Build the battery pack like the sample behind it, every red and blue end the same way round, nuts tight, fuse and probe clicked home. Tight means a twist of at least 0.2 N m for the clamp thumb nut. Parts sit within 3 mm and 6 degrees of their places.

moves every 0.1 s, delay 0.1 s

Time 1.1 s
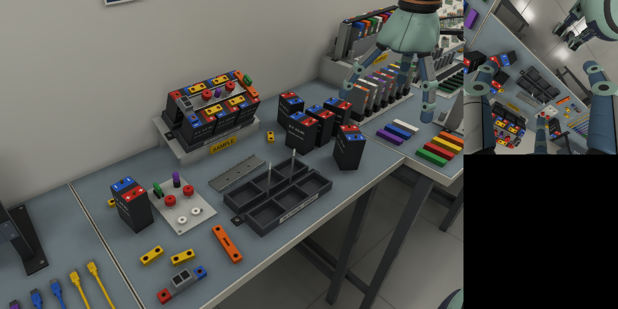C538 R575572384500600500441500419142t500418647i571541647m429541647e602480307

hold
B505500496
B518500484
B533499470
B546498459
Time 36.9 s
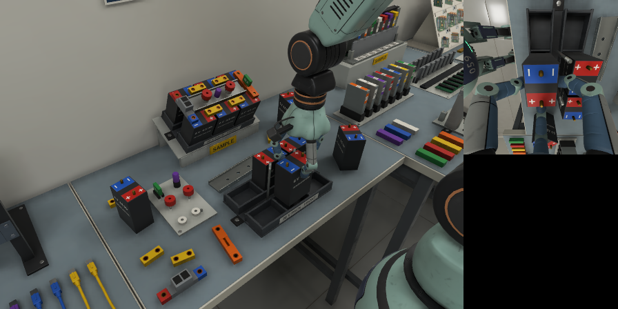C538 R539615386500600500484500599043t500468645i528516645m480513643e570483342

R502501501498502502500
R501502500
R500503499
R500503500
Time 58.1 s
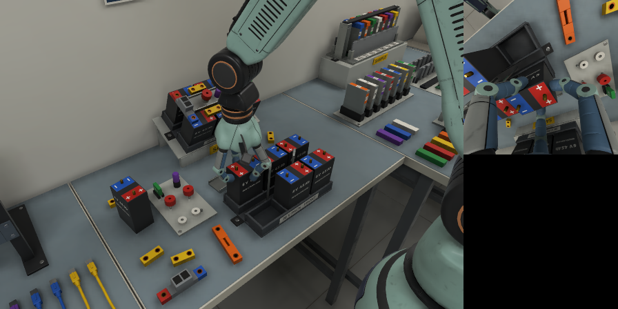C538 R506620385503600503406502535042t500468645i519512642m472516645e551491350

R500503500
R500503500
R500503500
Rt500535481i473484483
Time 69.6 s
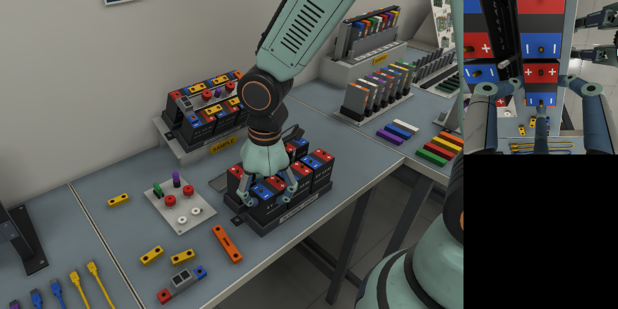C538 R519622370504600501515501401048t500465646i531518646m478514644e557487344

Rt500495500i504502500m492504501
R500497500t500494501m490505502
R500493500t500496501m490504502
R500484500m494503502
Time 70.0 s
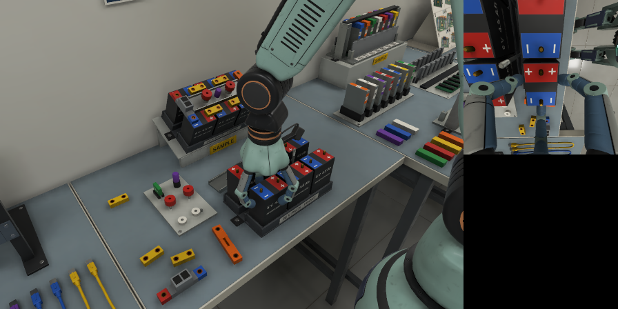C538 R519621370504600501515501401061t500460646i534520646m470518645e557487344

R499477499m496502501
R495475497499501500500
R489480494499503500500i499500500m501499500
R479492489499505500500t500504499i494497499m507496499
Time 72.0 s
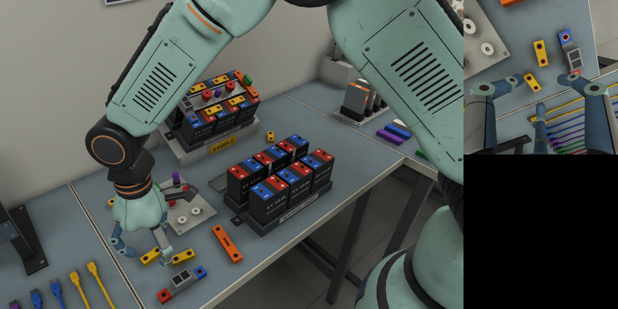C538 R464632345504600495471497404063t500460646i534520646m466520646e522507339

hold
R500506501
R500513501
R500518500
R500519500t500505500i496497500m505497500
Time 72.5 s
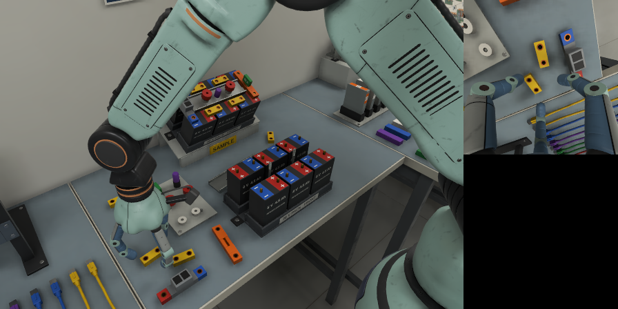C538 R464634345504600495472497404063t500460646i534520646m466520646e521508340

R500516500t500503500i499499500m502499500
R500512500t500504499i495497499m506497499
R500506500t500504500i497498500m504498500
Ri497498500
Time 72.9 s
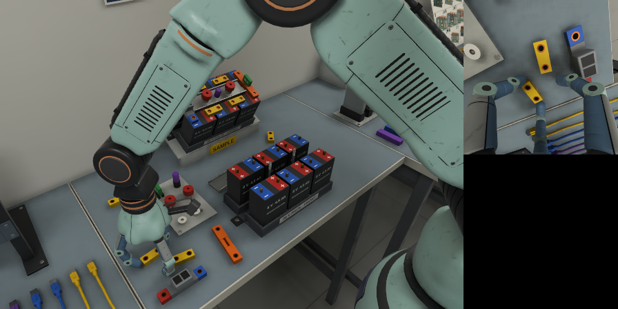C538 R464641345504600495472497404056t500464646i531518646m469518646e518512340

Rt500498501i497498501m499500501
Ri497498500
Ri496498500
Rt500503499i498499499m503498499
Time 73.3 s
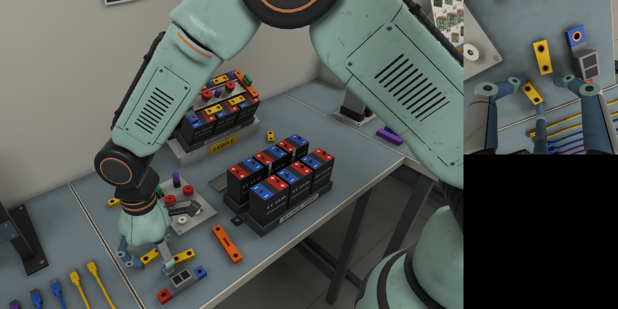C538 R464641345504600495472497404052t500464647i527516646m470518647e518512340

R500499500t500507498i495497498m507495498
R501490500t500510498i492495497m511493497
R502479501t500509498i492495497m511493496
R507467504t500509498i494496498m510491496
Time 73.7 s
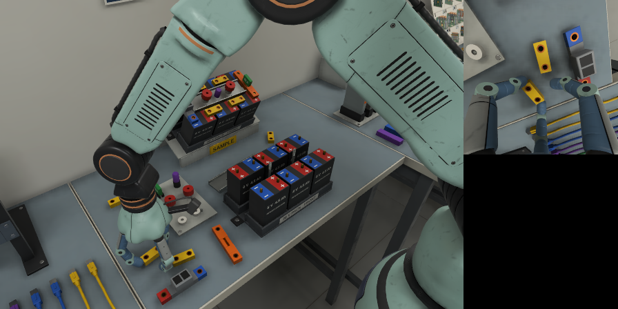C538 R465638345504600495472497404043t500467646i521512644m474518646e519511340

R514460507500501500500t500509498i496498499
R524461512m507489497
R533468517500501499500i499500500
R540477521500501499500
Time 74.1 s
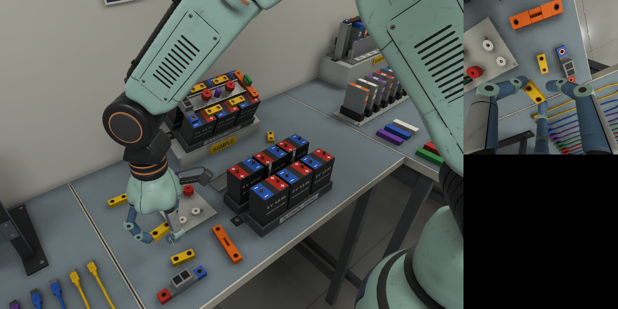C538 R472623349503600495471497405039t500467646i516509643m475519646e530501340

R544484523500502499500
R545487523m507488496
R545487523500501499500
R545488523500501499500
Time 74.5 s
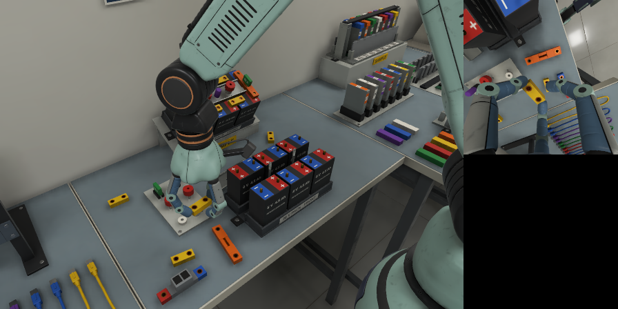C538 R491615357504600495469496405039t500467646i516509643m475518646e545491341

R546488523500502499500m507487497
R545488523
R546487523501501500500
R544488522501501500500
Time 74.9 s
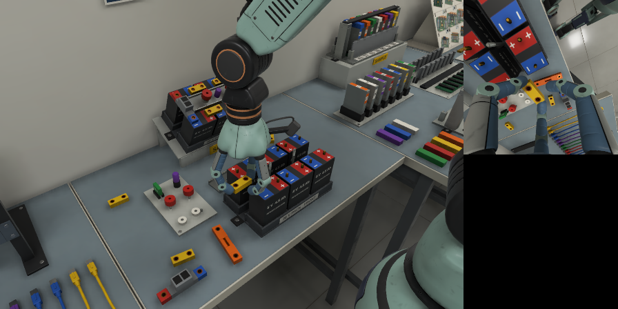C538 R511610366503600495467496406039t500467647i516509643m474517646e560485340

R542490521500501499500
R534495518500501499500
R527502515501501499500
R516510509
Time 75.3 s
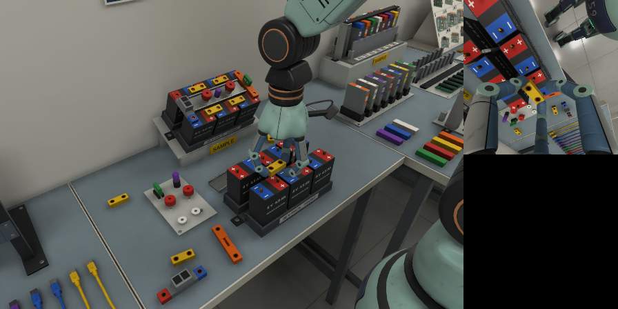C538 R528607374502600495465496406039t500467647i516509643m474517647e571482337

R506515504
R501511501
hold
hold
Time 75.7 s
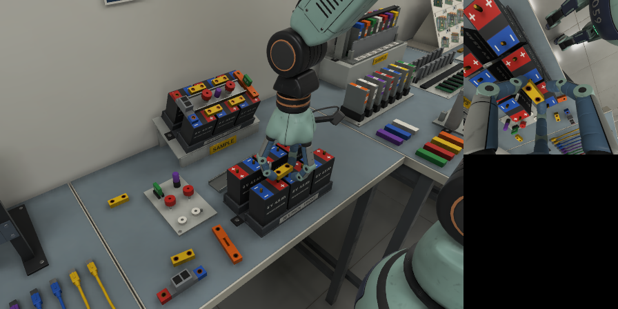C538 R531611375503600495465497406039t500467647i516509643m474517647e570482339

R500500500500501500500
R500501500500503500500
R500502500500505499500
R500503499500504499500m507487496
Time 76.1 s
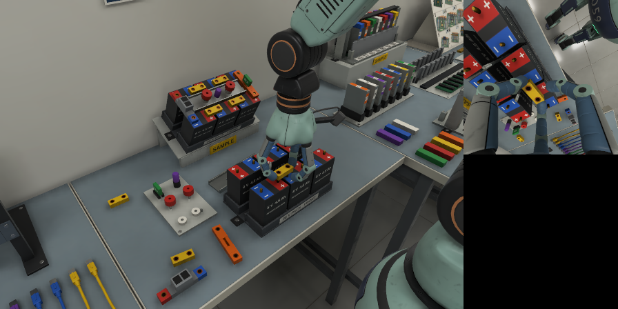C538 R531611375504600495462497408039t500467647i516509643m474517647e570482339

R499504499500502500500
R500504500
R500504500
R500504500
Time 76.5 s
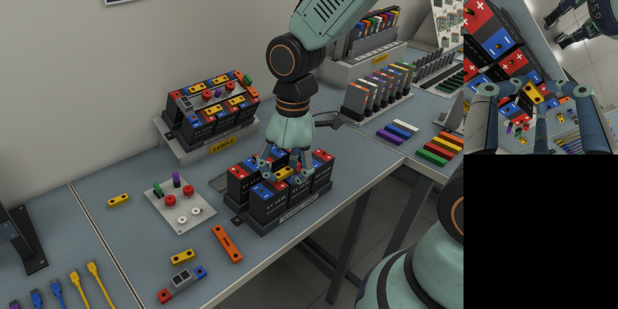C538 R531613375504600495459497409040t500467647i516509643m473517647e568483340

R500505500
R500505500
R500504500
hold
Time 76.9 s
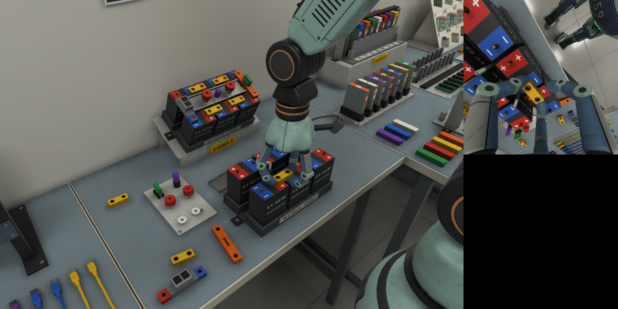C538 R531615375504600495459497409040t500467647i516509643m473517647e567483341

R500501500
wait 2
Rt500505499m504494499
Rt500501500m501500500
Rt500498500i502501500m498501500
Rt500496500i504502500m496502500
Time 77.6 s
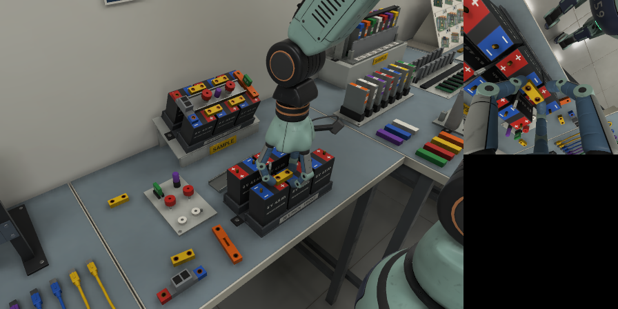C538 R531615375504600495459497409040t500466647i516509643m473517647e567483341

Rt500493500i513507502m493503500
Rt500492500i514508503m492502500
Rt500493500i512507503m492502500
Rt500495500i507504502m493502501
